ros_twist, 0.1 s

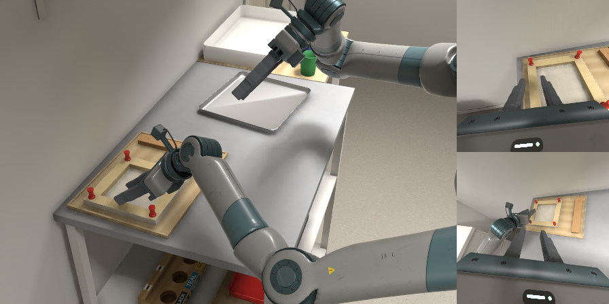R 585 -239 1112, 67 29 -68, -12 -87 -49, 40. L 844 -131 891, 73 -23 -64, -30 -95 0, 42. Base. Camera 514 849 1726, 7 -81 -58, -100 -9 0

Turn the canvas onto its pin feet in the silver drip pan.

right_twist: {linear: {x: 0.000, y: 0.000, z: 0.000}, angular: {x: 0.00, y: 0.00, z: 0.00}}
right_gripper: {position: 0.040}
left_twist: {linear: {x: 0.044, y: -0.011, z: -0.097}, angular: {x: 0.00, y: 0.00, z: 0.00}}
left_gripper: {position: 0.042}
cmd_vel: {linear: {x: 0.000, y: 0.000}, angular: {z: 0.00}}
